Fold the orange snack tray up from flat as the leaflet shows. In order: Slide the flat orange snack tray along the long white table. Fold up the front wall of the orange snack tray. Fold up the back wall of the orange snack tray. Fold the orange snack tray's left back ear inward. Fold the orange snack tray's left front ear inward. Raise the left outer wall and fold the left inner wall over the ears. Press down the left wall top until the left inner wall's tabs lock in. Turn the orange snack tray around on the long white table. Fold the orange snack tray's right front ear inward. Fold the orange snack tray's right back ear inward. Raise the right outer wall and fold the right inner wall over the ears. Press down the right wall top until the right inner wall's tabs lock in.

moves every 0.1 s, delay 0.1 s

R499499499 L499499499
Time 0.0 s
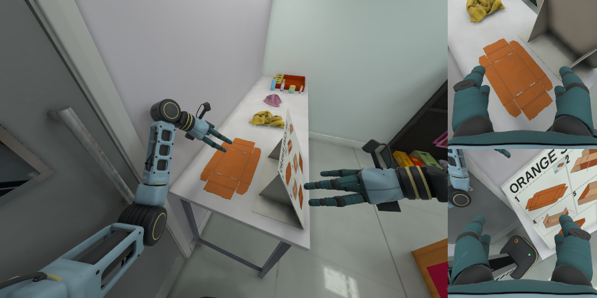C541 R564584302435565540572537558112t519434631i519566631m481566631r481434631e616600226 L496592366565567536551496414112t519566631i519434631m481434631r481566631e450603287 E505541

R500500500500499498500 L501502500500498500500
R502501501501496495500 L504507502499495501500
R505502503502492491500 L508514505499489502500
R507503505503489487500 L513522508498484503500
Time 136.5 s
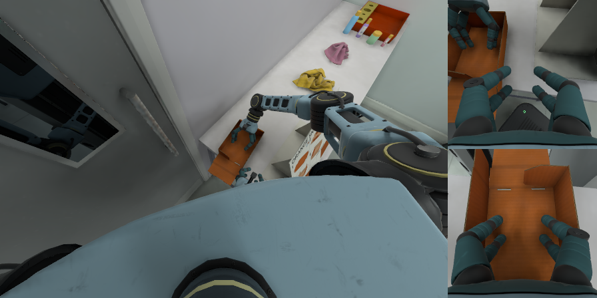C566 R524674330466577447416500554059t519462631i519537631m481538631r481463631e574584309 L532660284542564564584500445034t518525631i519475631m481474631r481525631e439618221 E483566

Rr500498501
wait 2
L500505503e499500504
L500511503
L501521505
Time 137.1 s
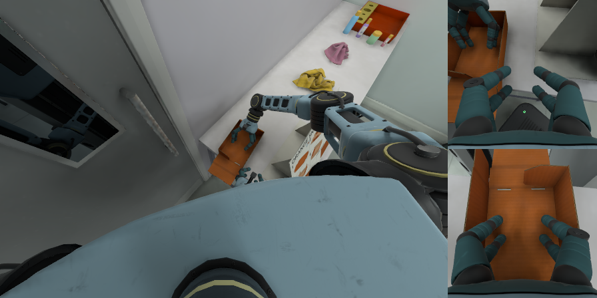C566 R524674330466577447416500554059t519462631i519537631m481538631r481463631e574584309 L532661284542564564584500445034t518525631i519475631m481474631r481525631e439618222 E483566

L500529506
Rm500511500 L491524509
Rr500497500 L479514512
L470505518e475497508
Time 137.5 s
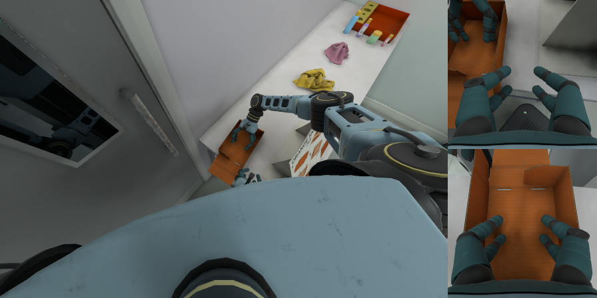C566 R523674330466577447416500554059t519462631i519537631m481538631r481463631e574584309 L530668286542564564584500445034t518525631i519475631m481474631r481525631e438618222 E483566

L468500523e473495512
Rm500511501 L475500532e482495518
Rr500497501 L486501538e493496523
L499504540e507497526
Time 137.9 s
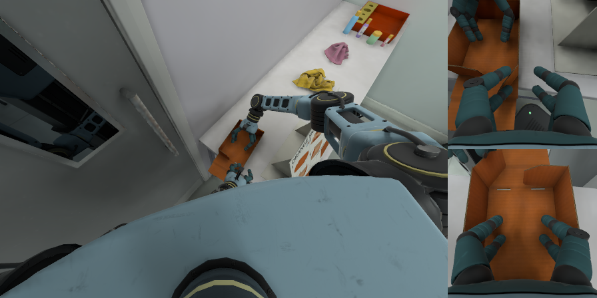C566 R524675330465577447416499554059t519462631i519537631m481537631r481462631e574584309 L522668294542564564584500445034t518525631i519475631m481475631r481525631e432616227 E483566

L509506539m500499501
L517506536
L520505532
Rm500512501 L523504525
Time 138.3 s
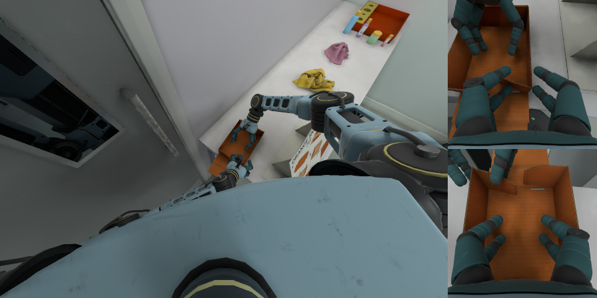C566 R523675330465577447416499555059t519462631i519537631m481537631r481462631e574584309 L526670306542564564584500445034t518525631i519475631m481474631r481525631e439616235 E483566

Rr500497502 L523503519m500499500
L523503511
L520503505
L512502502e510499505
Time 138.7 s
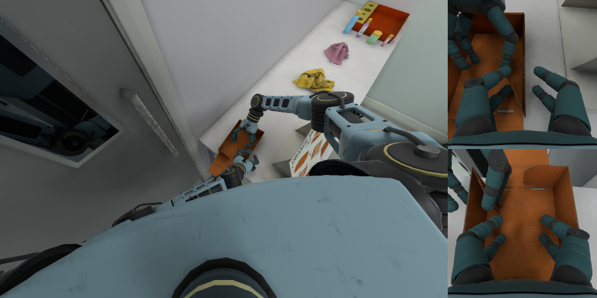C566 R523675330465577447416499554059t519462631i519537631m481537631r481462631e574584309 L533671310542564564584500445034t518525631i519475631m481474631r481525631e447615238 E483566

L501500501
Rm500513500 L486497501m500501500
L475494501
L473490500
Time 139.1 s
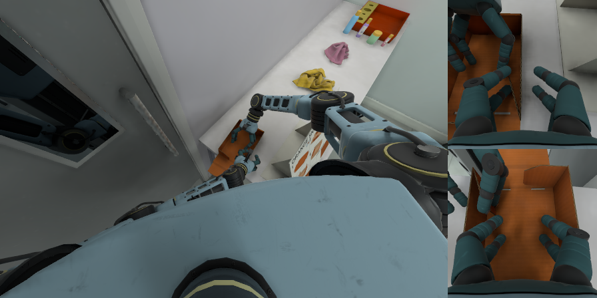C566 R523674330465577447416500554059t519462631i519537631m481537631r481463631e574584309 L531670310542564564584500445034t518525631i519475631m481474631r481525631e444615238 E483566

Rr500496501 L477486498
L484479494
L491473491e481499497
L496473491r500498500
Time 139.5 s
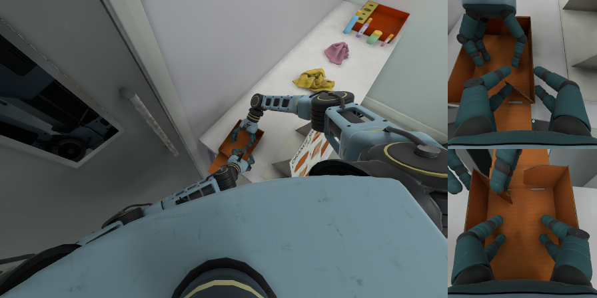C566 R523674330465577447416500554059t519462631i519537631m481537631r481463631e574584309 L525663307542564564584500445034t518525631i519475631m481474631r481527631e436615237 E483566

L499478493r500497500
Rr500496500 Lr500499500
L500494499
hold
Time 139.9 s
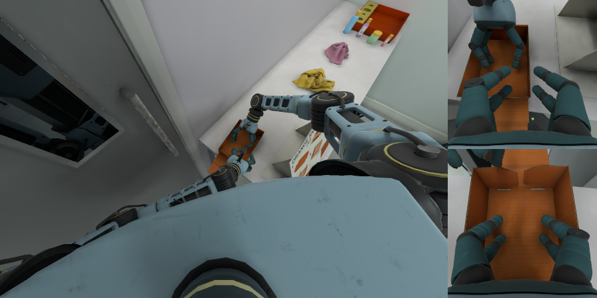C566 R523674330465577447416499554059t519462631i519537631m481537631r481462631e574584309 L525658306542564564584500445034t518525631i519475631m481474631r481525631e434615236 E483566

hold
Rm500514500
Rr500496501
hold
L499501501501502502500
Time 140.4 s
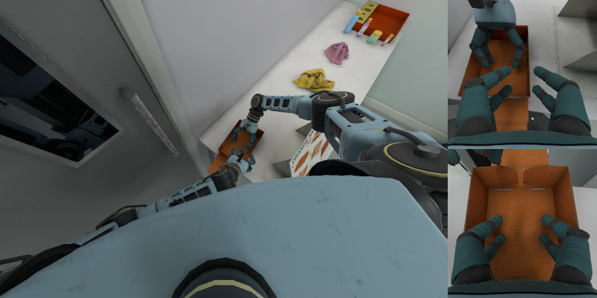C566 R524674330465577447416499555059t519462631i519537631m481537631r481462631e575584309 L525658305542564564584500445034t518525631i519475631m481474631r481526631e434615236 E483566

L497501499502504504500
L494501496504507507500
L492501493506510510500
Rm500514499 L489502491507512513500
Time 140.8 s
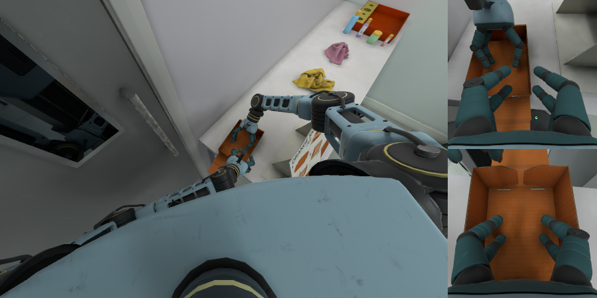C566 R523674330465577447416499555059t519462631i519537631m481537631r481463631e575584309 L524658304542564564580508440034t518525631i519475631m481474631r481526631e432614237 E483566

Rr500495501 L488501490508514515500
L486502489509515516500
L486502488509516517500e481492509
Rm500514500 L486502488509516517500e481491509
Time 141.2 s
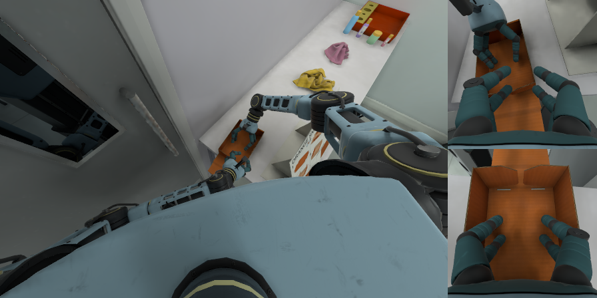C566 R524674330465577447416500554059t519462631i519537631m481538630r481462631e574584309 L520658300541565564566527430034t518525631i519475631m481474631r481526631e426613238 E483566

L486502488509516517500e482491509
L487502488509516517500e483491507
L486503488509515517500e484492506
L486503487509515517500
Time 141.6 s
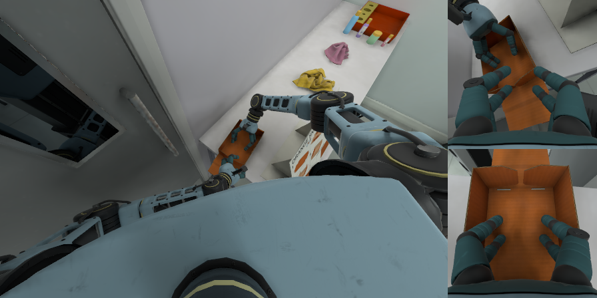C566 R524675330465577447416500554059t519462631i519537631m481538630r481462631e574584309 L515659295540566564547545424034t518525631i519475631m481474631r481526631e421610241 E483566

Rr500495502 L486505487508515517500
Rm500515501 L486506488508516517500
L486507488509516517500
L486508488509516517500
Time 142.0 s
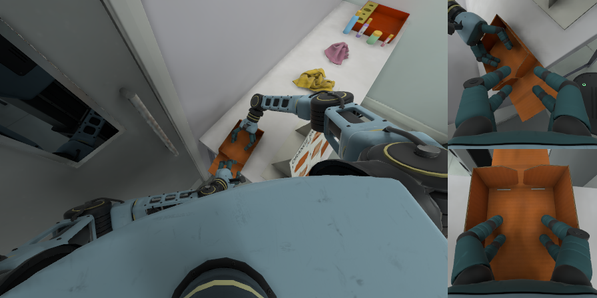C566 R524674330465577447416500554059t519462631i519537631m481538631r481463631e574584309 L511660291538567564524560423034t518525631i519475631m481474631r481526631e416608242 E483566

L487509487509516517500
L487509487509516517500e490492506
L487510488509516517500
Rr500494501 L486510489509516516500
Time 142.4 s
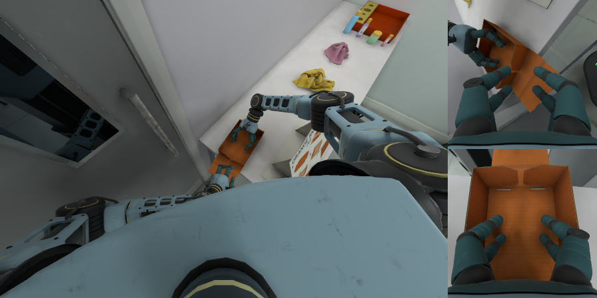C566 R524674330465577447416500554059t519462631i519537631m481538631r481463632e574584309 L506663286537567564498570428034t518525631i519475631m481474631r481526631e413605243 E483566

L487510489509515516500
L488510490508514515500
L490509492507512513500
Rr500494500 L492507494505509510500
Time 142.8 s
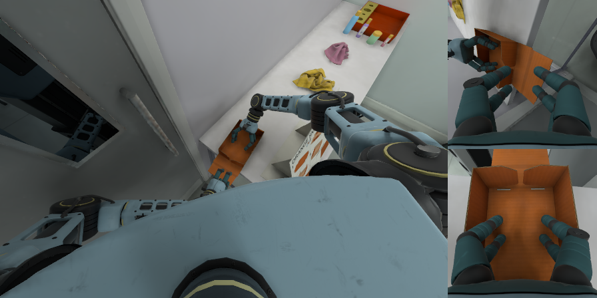C566 R524674330465577447416500554059t519462631i519537631m481538631r481462632e574584309 L503666283536567565475574438034t518525631i519475631m481474631r481526631e411604244 E483566

L495505496503506507500
hold
hold
hold
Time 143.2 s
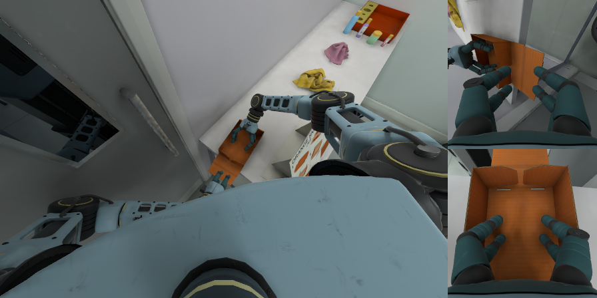C566 R524674330465577447416499555059t519462631i519537631m481538631r481462631e575584309 L501667281536567565468574441034t518525631i519475631m481474631r481526631e410603244 E483566

hold
hold
Rm500515499 L500511502502501499500
L499521503504501498500e505505496
L500530505506502496500e508507494
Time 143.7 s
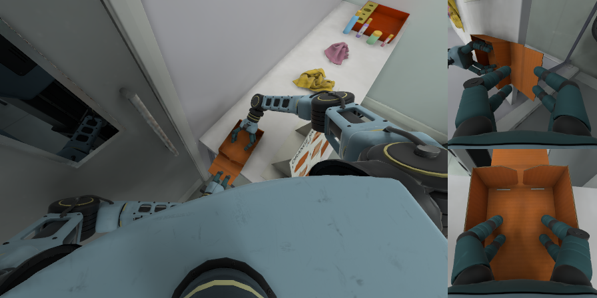C566 R524674330465577447416499555059t519462631i519537631m481538631r481462631e575584309 L501669281537565566468576443034t518525631i519475631m481474631r481526631e411604244 E483566

L501531507507502496500e510509493
Rm500515500r500494501 L504525511507502496500e512508496
L507516515506502496500
L509506517504501497500
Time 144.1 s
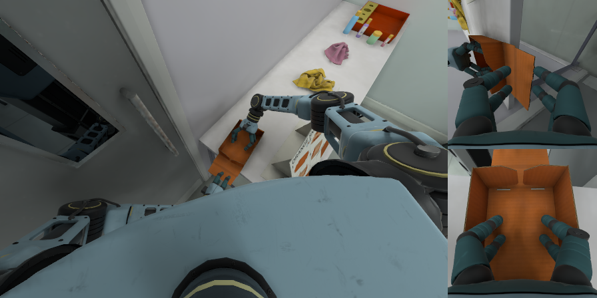C566 R524675330465577447416500554059t519462631i519537631m481538631r481462631e574584309 L502677284541558570470581450035t518526631i519475631m481474631r481526631e414606242 E483566

L509497517
L508485512500499500500
L506475510499498501500
L507467511497498502500
